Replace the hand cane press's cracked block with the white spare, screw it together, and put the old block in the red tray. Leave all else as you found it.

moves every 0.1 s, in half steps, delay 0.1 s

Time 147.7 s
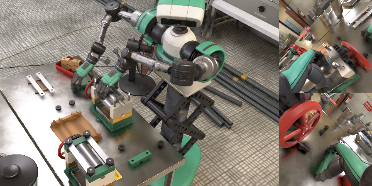C538 R448795627501600501427502432095t517492624i520591627m503613623r487611619l472601604e479729726 L484767582502600498586499551080t516500624i521404625m504407625r487406622l473407608e560698533

R500500500498500501500t496529503i500495501m502476503r502491502 Lt499516497i500485496m500483498r500483497l500488494
Rt496529503i500498500r502490503 Lt500516493i500484492m500483494r500483494l500487492
Lt500512494i500489494
hold
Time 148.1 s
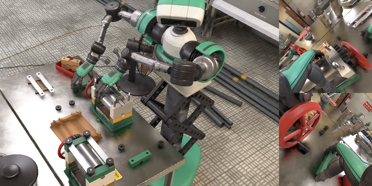C538 R448795627501600501427501432093t516492624i521587628m503613623r487611620l472598606e480729726 L484767582502600498586499551096t515521618i521385619m504385620r487384616l473392600e560698533

Ll499496497
Rt495528503i500501500m502475503r502489503 L500486500l499496497
L500464500l499496497
R500490500 L500442500
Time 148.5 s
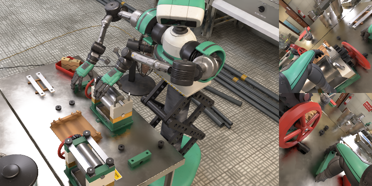C538 R448795627501600501427501432094t516491624i521588628m504613623r488611620l472598606e480729726 L484764582502600498586499551096t515522618i521385618m504384620r487384616l473389598e561697533

R500470500 L500428500503500501500
R504440495t495527503i500497500m501477502r501490503 L508424490e528470496
R512414485 L519424471
R521398474 L533436445
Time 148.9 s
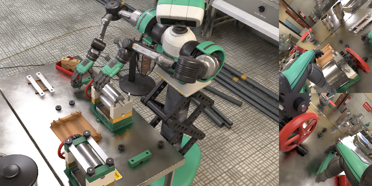C538 R449784626500600500427501432093t514491624i521586628m504613623r488611620l472598606e480726726 L485749580502600499586499551096t515522618i521385618m504384620r487384616l472388597e567691531

R528394467 L544454418
R530392461 L552466401500502500500e600512455
R531392460 L556470396e604516462
R531392463 L557476398e606522468
